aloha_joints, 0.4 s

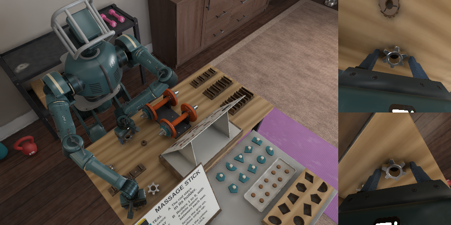R joints 83 20 -105 39 -81 75 -133, 622 -243 16, -2 -1 -100, -47 -88 1, 80. L joints 94 1 -117 110 85 -63 118, 291 -45 17, 0 0 -100, 14 -99 0, 80. Torso joints 352. Base. Camera 1025 -350 1216, -46 39 -79, 67 74 -3
[1.644, 0.010, -2.040, 1.912, 1.478, -1.102, 2.052, 0.72, 1.443, 0.346, -1.826, 0.679, -1.411, 1.309, -2.321, 0.73, 0.352, 0.000, 0.000, 0.000]

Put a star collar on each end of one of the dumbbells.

[1.642, 0.013, -2.037, 1.906, 1.491, -1.103, 2.037, 0.38, 1.443, 0.347, -1.826, 0.681, -1.411, 1.309, -2.321, 0.38, 0.352, 0.000, 0.000, 0.000]
